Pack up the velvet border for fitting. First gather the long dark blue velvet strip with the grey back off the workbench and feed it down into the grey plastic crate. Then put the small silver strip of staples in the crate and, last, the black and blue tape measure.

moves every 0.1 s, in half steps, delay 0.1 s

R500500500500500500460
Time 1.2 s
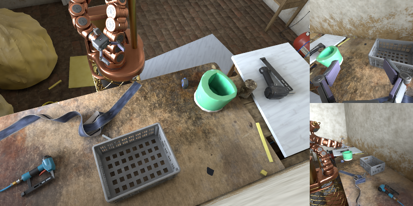C560 R459687424575532442436514425096e419650518

R495506496502502501500
R487516490506506502500
R472534481510514503500
R458550470516522505500
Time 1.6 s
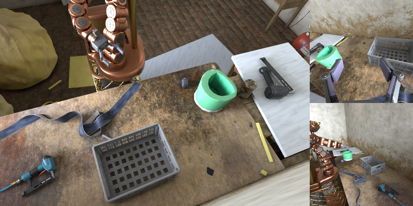C560 R456691422572535440432517429075e419650516

R448560462521528506500
R445566463524530506500
R441568465524532506500
R437566464524532508500
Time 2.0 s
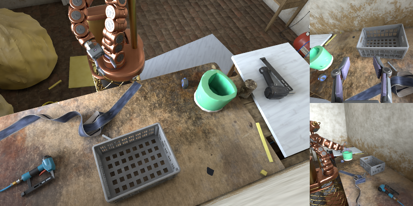C560 R446703415559546434420523445056e420649511

R439564465522532507500
R436564465522532507500
R436564471524532506500
R434562471522534507500
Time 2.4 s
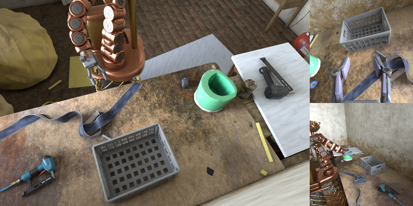C560 R433717408542560432409527468056e422648501

R433562476521534506500
R430562479522534504500
R431562482520534503500
R431560484520534503500
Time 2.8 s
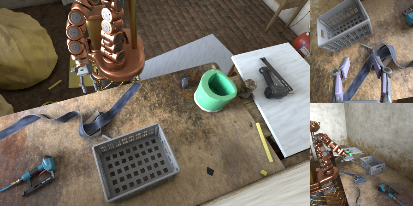C560 R419731403525572435404528495056e423648489

R429560488520534503500
R429560490520534503500
R429558493520534503500
R428558495520534503500
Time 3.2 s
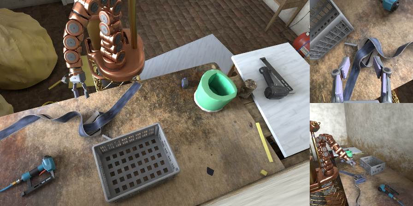C560 R404743401509581442406526521056e423651476

R427560499520534503500
R426556501518534504500
R426556501518534504500
R426556501519536502500
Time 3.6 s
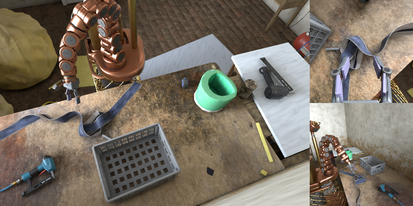C560 R389756401495589454414520547056e423656460

R428556505519534502500
R429554506519532502500
R444544504513528503500
R462532501509520502500
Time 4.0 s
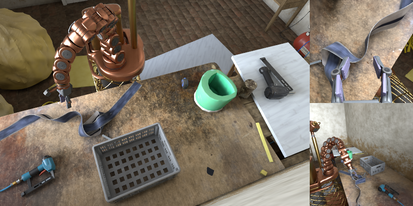C560 R373768402485594469427511568056e421666444

R479516501504510501500
hold
hold
R500500500
hold
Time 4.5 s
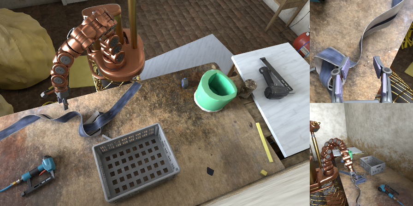C560 R369771402483595473432508573056e420670438

R498508499
R496518495500502500500
R493538489
R489560484
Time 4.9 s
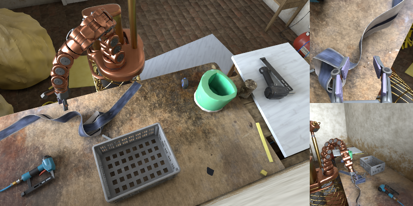C560 R369773401482595473433508573056e419671438

R488570480500502500500
R488568480
R489562484
R490548487
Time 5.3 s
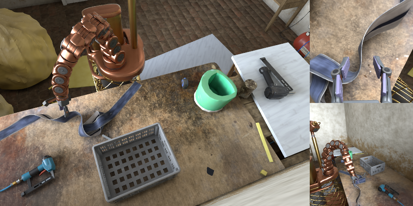C560 R366788397483595474433508574056e409678431

R493536489
R495528491
R496518495
hold
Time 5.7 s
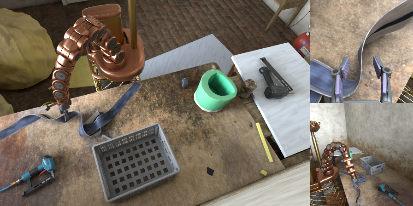C560 R365796395483595473433509574056e401684428

hold
R500500500500502500460
R500500500500502500460
R500500500500500500460
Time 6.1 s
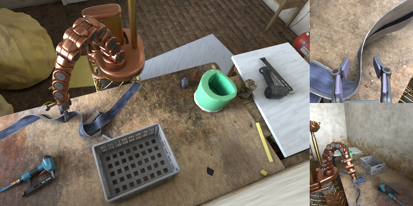C560 R365796395482595473434509575052e401684428

R500500500500500500460
R500500500500500500460
R500500500500500500464
hold
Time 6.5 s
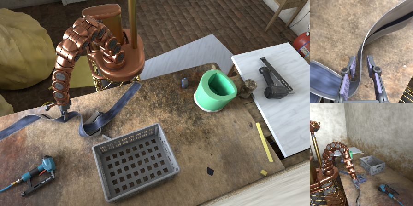C560 R365796395482595473434509574022e401684428

hold
hold
hold
hold
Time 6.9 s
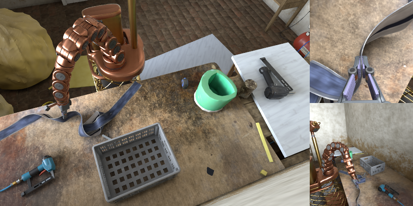C560 R365796395482595473434509575002e401684428

hold
hold
hold
hold
R500490500e500490500
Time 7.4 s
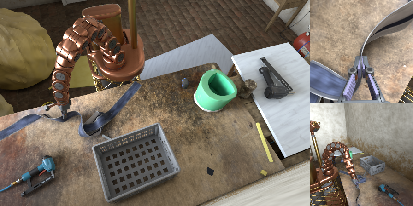C560 R365796395482595473434509575002e401684428

R500474500e500474500
R500460500e500460500
R500450500e504452501
R500444500e509450502
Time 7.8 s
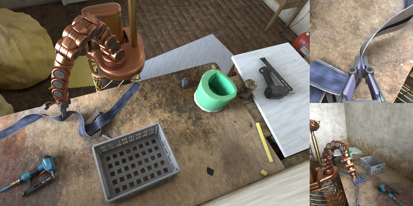C560 R365789395482595473434509575002e402676428

R500452500e504456501
R500460500e500460500
R501460498e500460500
R501460498e500460500
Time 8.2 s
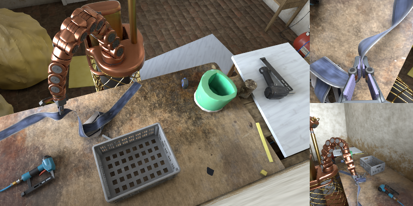C560 R365780395482595473434508574002e402669428

R500464500e496462499
R500476500e487468497
R500490500
hold
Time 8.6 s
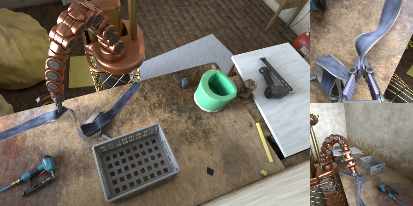C560 R365773395482595473434509575002e401661428

hold
hold
hold
hold
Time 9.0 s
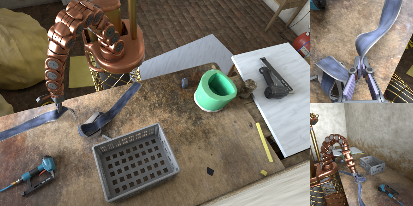C560 R365773395482595473434509575002e401661428

hold
R505484496499496502500
R513464493496492505500
R523436487494486508500
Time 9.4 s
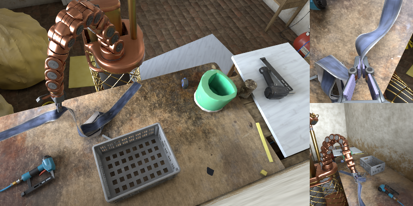C560 R365772395482595473433509574002e402660428

R528412481494482511500
R533398477493478512500
R536396477493476512500
R536396477493476512500
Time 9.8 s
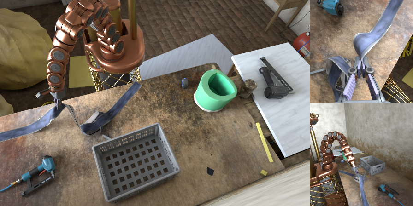C560 R371755391479591466424506564002e414650434

R535394474493476512500
R536396477491476511500
R536394477491476511500
R540396478491476511500
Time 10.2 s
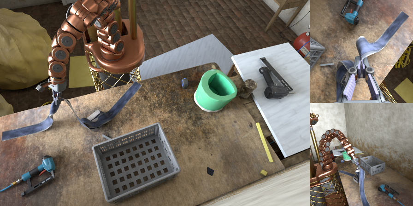C560 R379730386477586455412502548002e432638446

R544396476490476513500
R546396477490476513500
R547400478490476513500
R550400481489476511500
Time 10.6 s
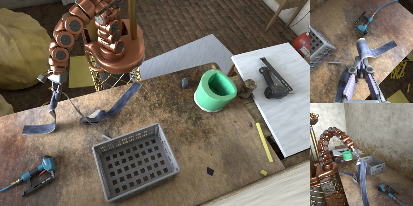C560 R387710382477582447406496535002e441632453

R555402482489474511500
R556402480489474511500
R558402481489476511500
R561408484489476511500
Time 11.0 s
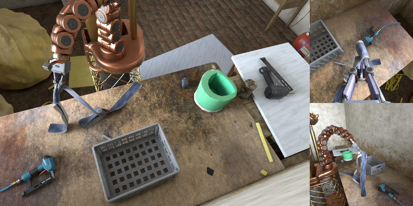C560 R399689378480575437402489518002e449626462

R563408483489474511500
R565408485487474513500
R567410486487476510500
R571410487487476510500
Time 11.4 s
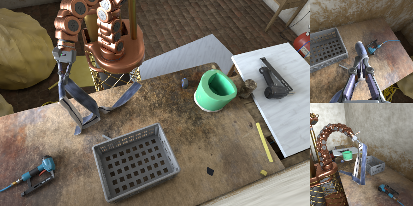C560 R414667374486567427402480500002e456620471

R574412486487474510500
R574416489487474510500
R575418488485476509500
R577416486485476509500
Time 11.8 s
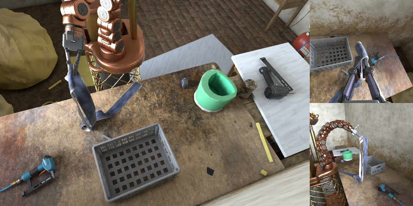C560 R430648372495560420405472485002e459616477

R575418488487474510500
R577416489487474510500
R577418489487474510500
R577416489485474509500
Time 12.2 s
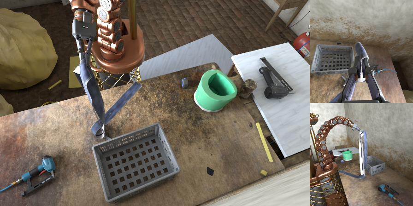C560 R447630370505552415412462472002e460613479

R575418488485474509500
R579418483484476511500
R578424475484476508500
R577438453484478505500
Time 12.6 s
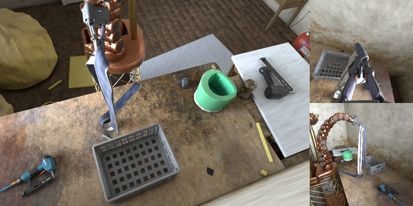C560 R461615368515545412420453463002e459610477

R573450435482482504500
R566474415481486498500
R559492404481490495500
R554508398482494494500
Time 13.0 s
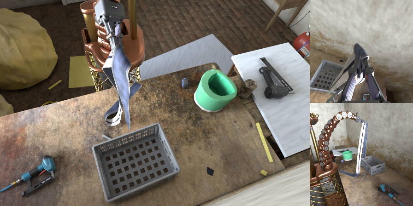C560 R477604355524536410426446459002e457611463

R554512398481494495500
R548520406482494494500e488556405
R542522414483496492500e493552414
R537518433486496495500e503538437
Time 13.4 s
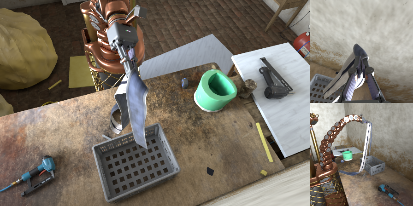C560 R489607333528523407426444463002e455623438

R529516449490496497500
R515510471
hold
hold
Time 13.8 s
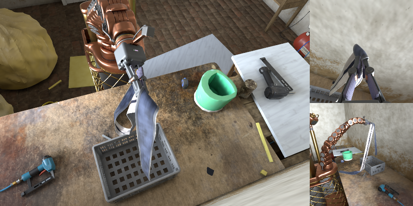C560 R494609324531518406425443465002e455627432

hold
hold
R501500498
hold
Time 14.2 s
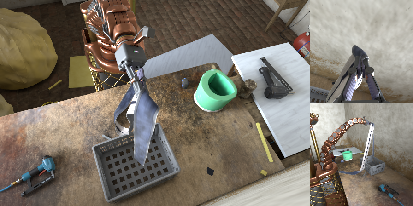C560 R494609324531517406425443465002e455627432

hold
hold
hold
hold
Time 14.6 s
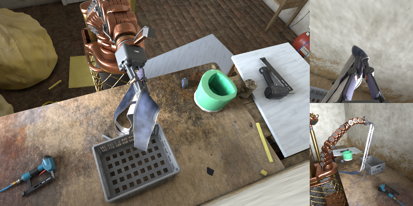C560 R494609324531517406425444465002e455627431

hold
hold
hold
hold
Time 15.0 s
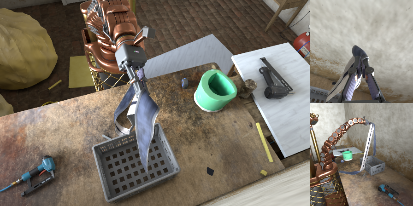C560 R494609324531517406425444465002e455627431

hold
hold
hold
hold
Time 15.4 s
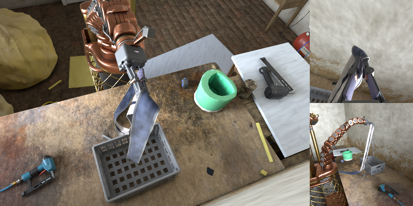C560 R494609324531517406425444465002e455627431

hold
hold
hold
hold
